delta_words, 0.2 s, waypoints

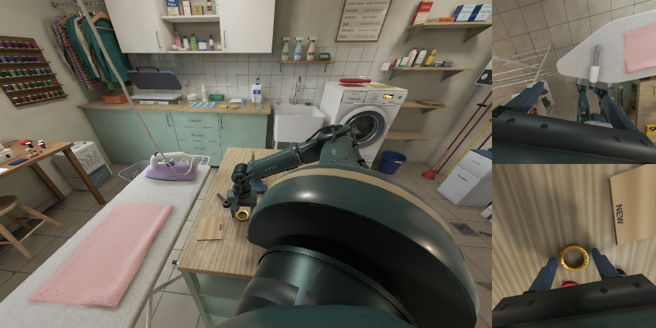R -14 548 454, 0 100 0, -100 0 3, 66. L -515 137 -149, 0 100 0, 53 0 85, 110. Base. Head -58 33. Camera 565, 0 55 84, 100 0 0

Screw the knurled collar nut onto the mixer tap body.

R right 0 close 25
